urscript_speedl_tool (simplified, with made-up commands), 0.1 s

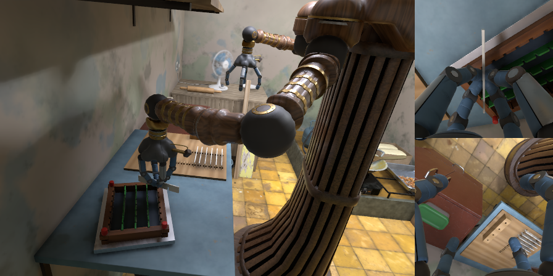R 240 368 1547, 0 100 0, -22 0 -97, 157, tips 0 -89 179, 89 0 179, 0 88 179, -88 0 179. L -131 562 789, 1 100 0, 43 0 -90, 6, tips 0 13 178, 13 0 178, 1 -13 178, -13 1 178. Base. Camera 665, 4 43 90, 100 -8 0

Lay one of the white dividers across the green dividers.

right: speedl(in_tool([0.000, 0.000, 0.000, 0.00, 0.00, 0.00]), a=5)
right: rq_move(49)
right: set_thumb([0.000, 0.000, 0.000])
right: set_index([0.000, 0.000, 0.000])
right: set_middle([0.000, 0.000, 0.000])
right: set_ring([0.000, 0.000, 0.000])
left: speedl(in_tool([-0.209, 0.183, 0.001, -0.03, -0.03, -1.01]), a=5)
left: rq_move(255)
left: set_thumb([0.000, 0.000, 0.000])
left: set_index([0.000, 0.000, 0.000])
left: set_middle([0.000, 0.000, 0.000])
left: set_ring([0.000, 0.000, 0.000])
set_base([0.000, 0.000, 0.00])
